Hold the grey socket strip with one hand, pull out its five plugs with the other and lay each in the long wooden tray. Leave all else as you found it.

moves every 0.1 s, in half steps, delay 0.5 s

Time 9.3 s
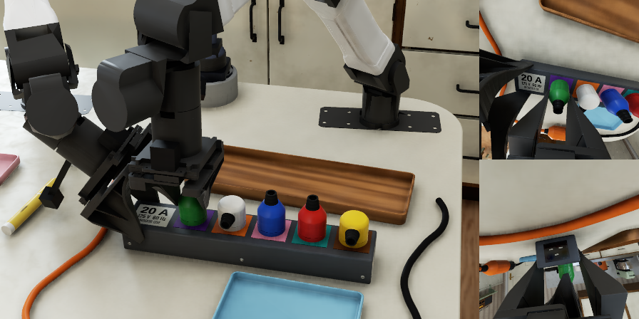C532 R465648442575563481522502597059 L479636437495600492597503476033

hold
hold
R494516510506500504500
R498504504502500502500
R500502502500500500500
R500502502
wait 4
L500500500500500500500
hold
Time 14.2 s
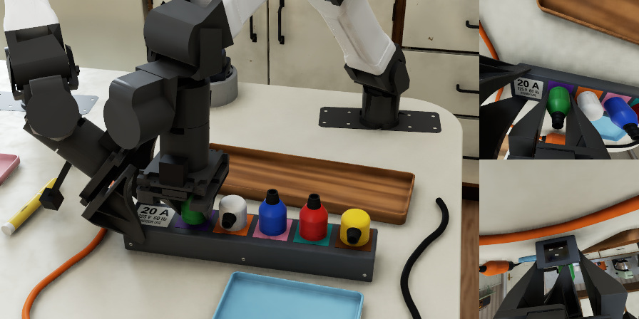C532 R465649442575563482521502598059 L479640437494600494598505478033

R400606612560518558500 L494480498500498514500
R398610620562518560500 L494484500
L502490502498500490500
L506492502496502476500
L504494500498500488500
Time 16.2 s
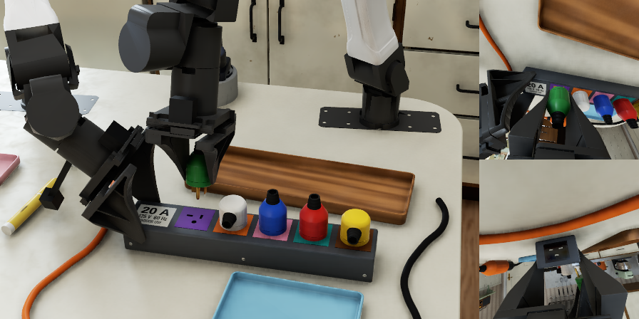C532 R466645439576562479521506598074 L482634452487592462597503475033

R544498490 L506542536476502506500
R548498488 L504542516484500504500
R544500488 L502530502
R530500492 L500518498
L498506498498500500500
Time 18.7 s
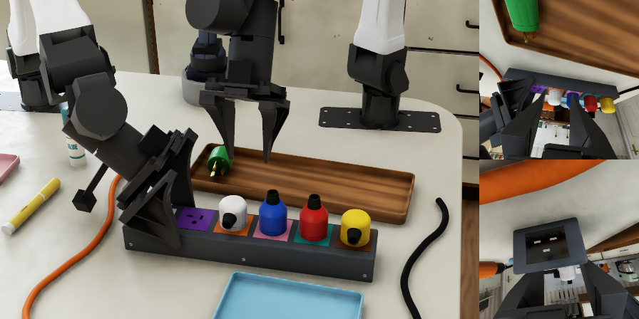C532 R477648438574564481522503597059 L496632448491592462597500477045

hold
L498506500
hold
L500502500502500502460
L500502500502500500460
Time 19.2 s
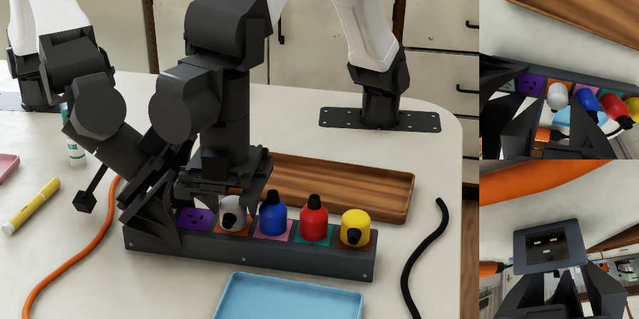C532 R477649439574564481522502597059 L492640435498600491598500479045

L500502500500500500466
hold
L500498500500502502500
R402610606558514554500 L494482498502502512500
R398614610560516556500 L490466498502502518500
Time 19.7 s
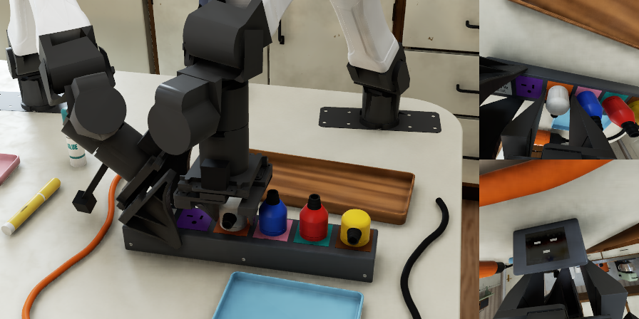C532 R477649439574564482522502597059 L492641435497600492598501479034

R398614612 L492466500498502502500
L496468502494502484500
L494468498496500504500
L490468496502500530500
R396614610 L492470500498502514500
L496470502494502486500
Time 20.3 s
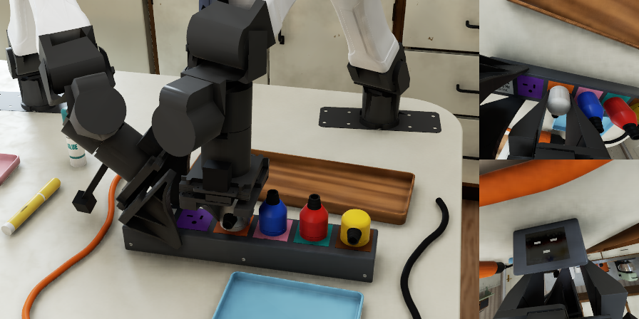C532 R477649439574564482522502597059 L491641435494600494598504479033

L494468500496500502500
L490468500500500530500
L488468500500500526500
L492470502496502504500
L492470500496502498500
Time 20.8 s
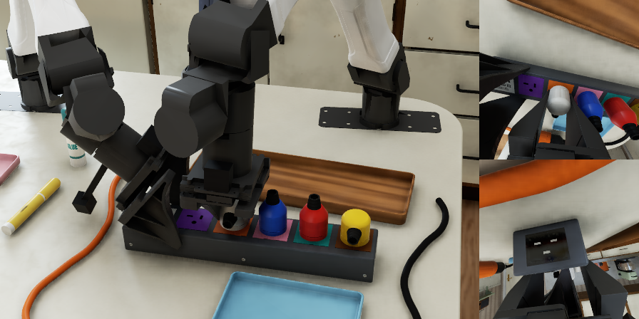C532 R477649439575564482522502598059 L491640435496600494598503479033

L492472500496502500500
hold
hold
R424576570542512542500 L500482506488500506500
R452540534524510526500 L506476516480502508500
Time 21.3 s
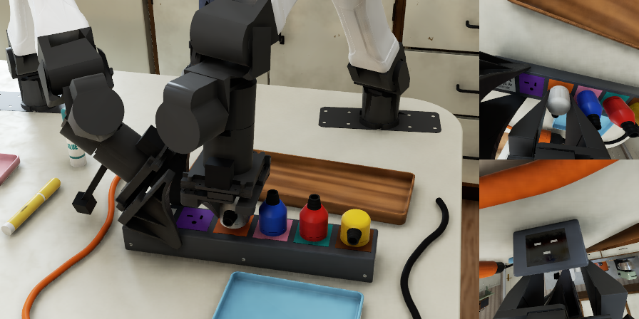C532 R477649439575563482522502598059 L491638434494600493598504479033

R478506506510506514500 L514484540470502508500
R496488490500502504500 L518496562464502508500
R498492490498502502500 L520508580460502508500
R498496494500504502515 L522514588458504508500
L522516594456504510500
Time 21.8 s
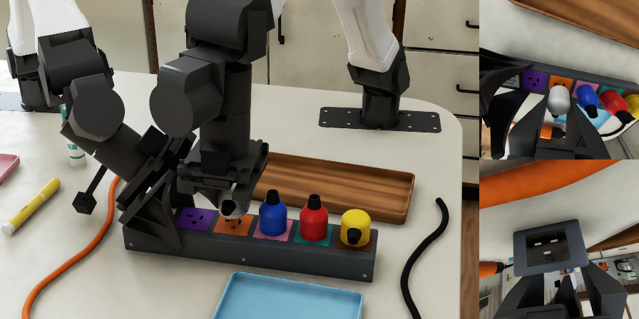C532 R477647438576563481522503598059 L491634436493599487597504478033

R498502496 L522516594456504510500
R508504496 L522516592456504508500
R522504494500500504500 L522520584458502506500
R534502492502500504500 L516530560466502506500
R540500492502500506500 L510540536476500506500
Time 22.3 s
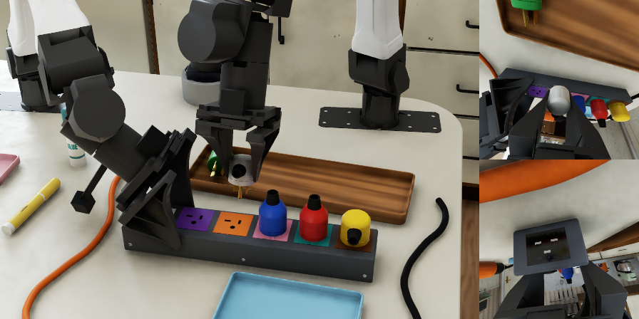C532 R478644436576562480522505598074 L495635451486590460597503474033

R542502492 L504538512484500504500
R540502492502502504500 L500532500
R528502496 L498518496
L498508496
hold
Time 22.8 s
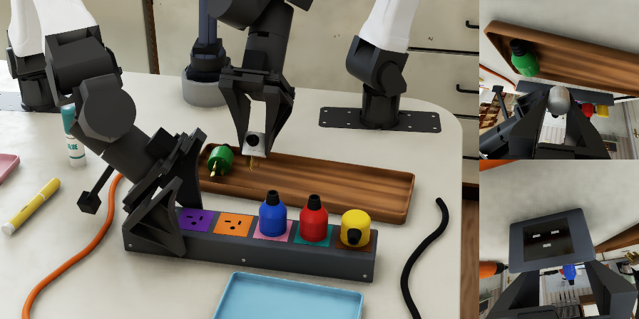C532 R482645435574564480522505597074 L499640470479573434596501470033

L500500498498500500500
R500504500500500502460 L500498498498500500510
R500504500500500502460 L500498498498500500509
R498502500502500500460
R498500498500502500490
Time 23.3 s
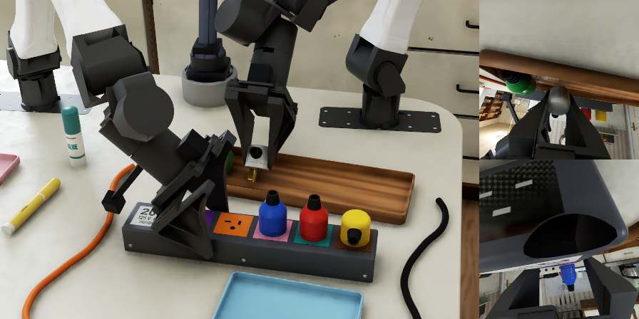C532 R489645433573565480522505597074 L499646471478569431596500470033

R498504502502500502490 L500494498
R486524512508502508490 L500472496500500500500
R474544526516504514500 L506448490504498498500
R460562538522506522500 L526436464516496496500
R450578554530506528500 L550438434530492492503
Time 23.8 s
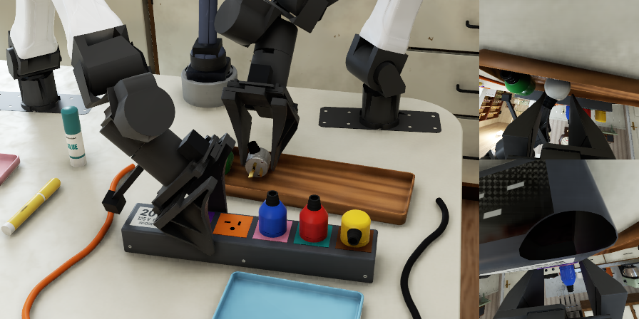C532 R489645434573565480522505597060 L499646471478569431595500470042

R436592564536508534500 L560454402542492488500
R426602576540510540500 L554470382552492486500
R420606584544510544500 L522488376564492484500
R408614594548512548500 L490504380570494484500
R402612600552512552500 L472528400564496486500
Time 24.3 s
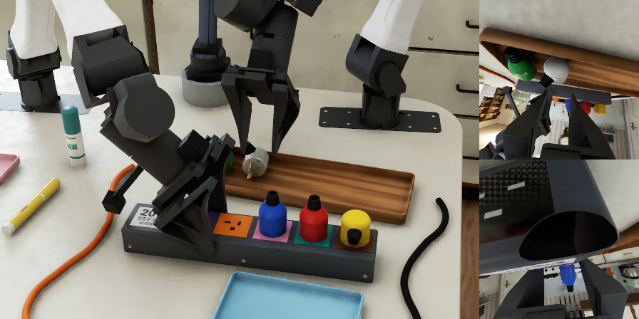C532 R488646434572566481522504597060 L502637466481573435596500472045

R396618606554512556500 L472544424552498488500
R394618608556514558500 L482552458532498492500
L490550484
L496532498
L498514498
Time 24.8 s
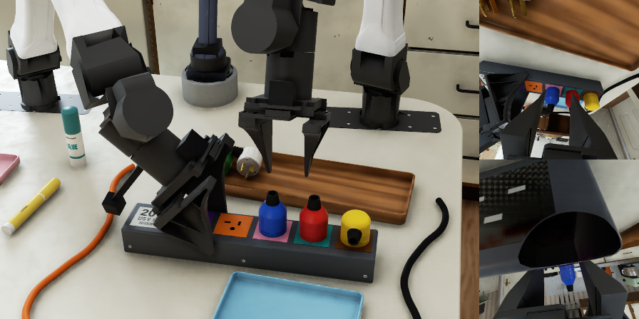C532 R488649435572567482522503598060 L507632439494596474598501478045

hold
hold
L500502502500500502460
L500502502500500502460
L502502502500502498466
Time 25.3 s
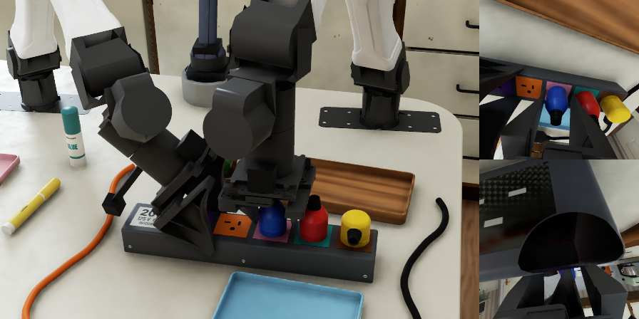C532 R488649436572567482522502598059 L504641432498600492598500480045

hold
L502498500502500500500
L494482496502500512500
L488468492500500520500
L492466494496502502500
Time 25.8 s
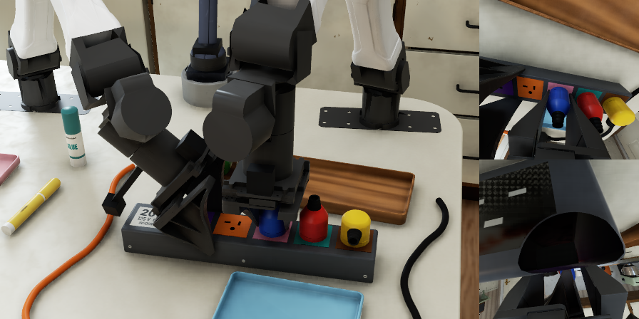C532 R488649436572567482522502598059 L504641432497600492598501480033

L494470496492502484500
L492470496496500504500
L488470496500498530500
L490472498498498514500
L494474500492500486500
L494470496494498502500
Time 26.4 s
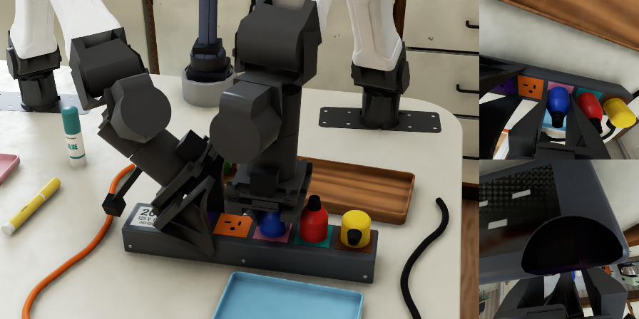C532 R488649436573567482522502598059 L504640431499600493598500479033

L490468496500498530500
L486470498500498526500
L488472500496500504500
L488472498494500498500
L490472498
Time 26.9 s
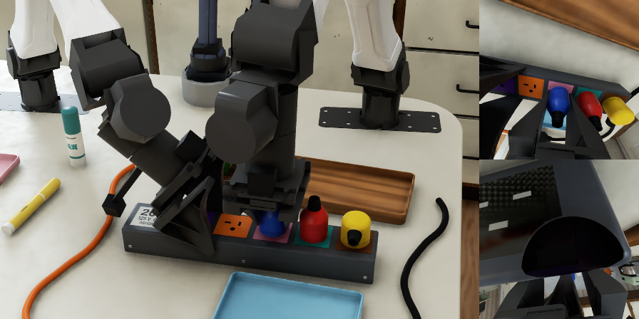C532 R488649436573566482522502598059 L504640431499600492598499479033

hold
L490486496496498504500
hold
hold
R422580572540512542500 L500486502490498506500
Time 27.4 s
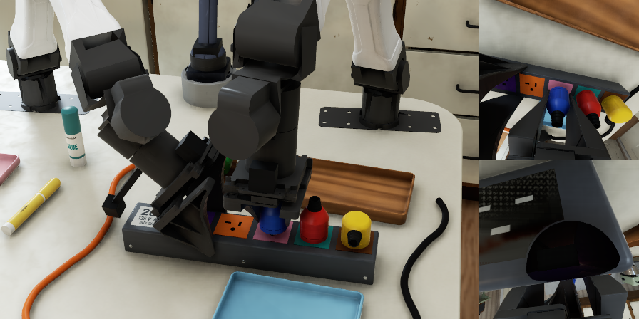C532 R488650436573567482521502598059 L504638431495600493598504479033

R452544540524508526500 L506478512480496506500
R478510514510506514500 L514482536470494506500
R496492498502502504500 L518494556464492504500
R498494496502502504500 L522506576458490504500
R496500500502502504515 L522514588456488502500
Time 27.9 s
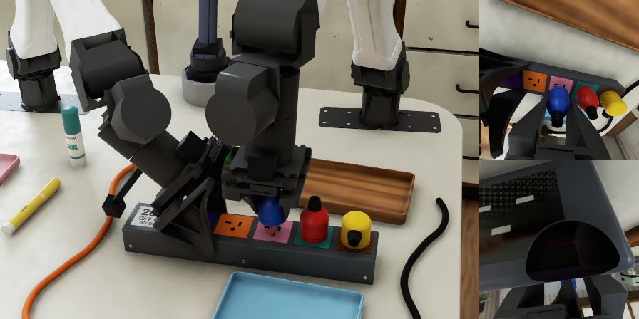C532 R488649435573566482522503598059 L503636431494599490598504480033

R494502500 L524518596454488502500
L526518596454488502500
R498504500504504512500 L526518592456488502500
R504502498506502518500 L526522582460488502500
R516504496508502524500 L522532558468490502500
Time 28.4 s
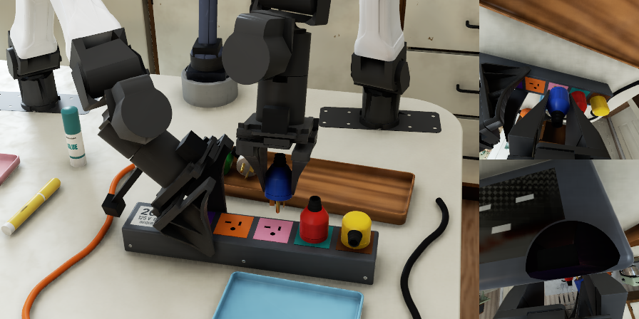C532 R489645433574564480521505598062 L507635445492592461599502485033

R524506494508502526500 L516542532476492502500
R532508494506502522500 L508540510484494502500
R534508494504500516500 L504532498490496500500
R526506496 L500518494
hold
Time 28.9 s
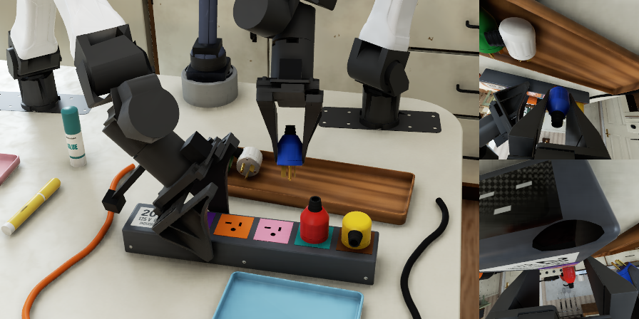C532 R490646433567572482522504597074 L512640465495574433600500493033

hold
hold
R498502500502502500460 L500500498498500500510
R498504500502502500460 L500500498498500500509
R500504502500500500460
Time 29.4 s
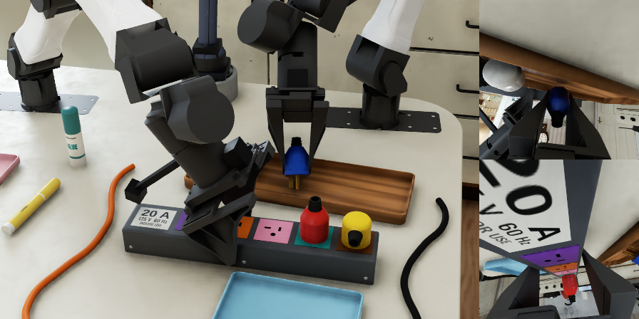C532 R496647432559579483522505598074 L513646466497569428600500496033

R500504502500500502490
R496506502502500502490 L500494498
R486520512508502508490 L502472498502500500500
R476536524514502514500 L506448494506502500500
R460552534520504520500 L522434466516508498500
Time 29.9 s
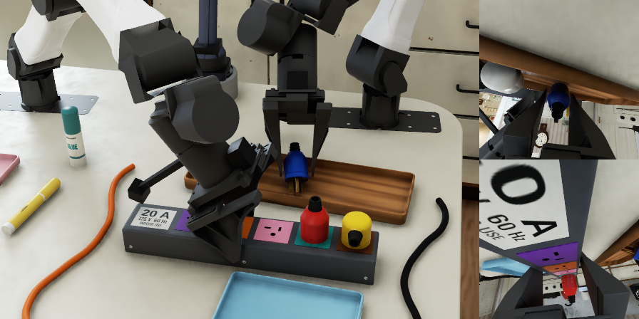C532 R496646432559579483522504597059 L513647466497569428600500495042

R450564546524504526500 L540434432528514496503
R440574556528506530500 L548448398542518494500
R430584566534506536500 L546466380554520494500
R422590574538506540500 L518490376566516492500
R414594580540506544500 L488508384570512490500
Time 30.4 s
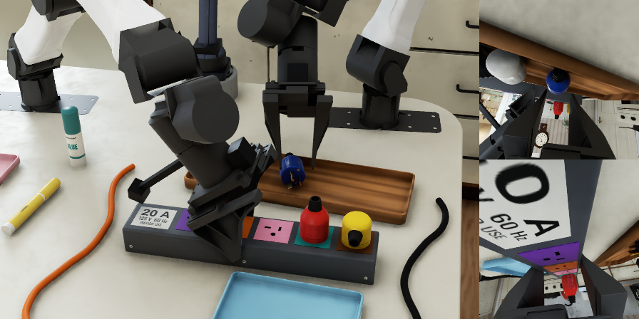C532 R496647432558580484522504597060 L514640465496571429600500495042

R406594586542508548500 L470530404564508490500
R402592590544508550500 L470546432550506490500
R400592590 L480552462532502494500
L492548484
L496530496
